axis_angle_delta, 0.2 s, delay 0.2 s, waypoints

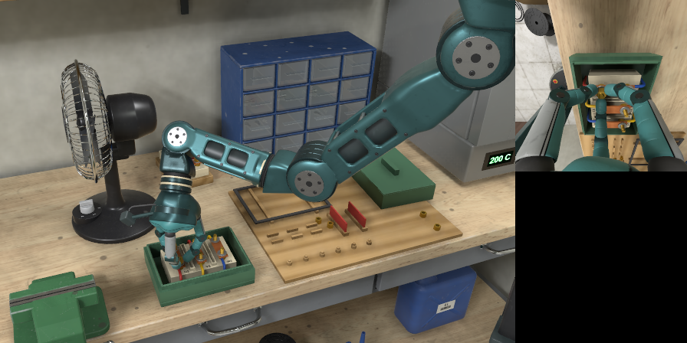R 516 192 75, 0 0 -100, 44 -90 0, 15, tips 0 -15 152, 13 8 153, -15 9 152. Base. Camera -112 836 833, 48 -70 -53, -82 -57 2

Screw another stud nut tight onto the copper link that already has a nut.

position: 0.1 0.0 0.0; rotation: 0.20 -0.21 -0.96 0.4; gripper: 0.0; thumb: 0.0 1.4 -0.6; index: -1.8 -1.1 -1.0; middle: 1.7 -1.0 -0.9
base: 0.0 0.0 0.0
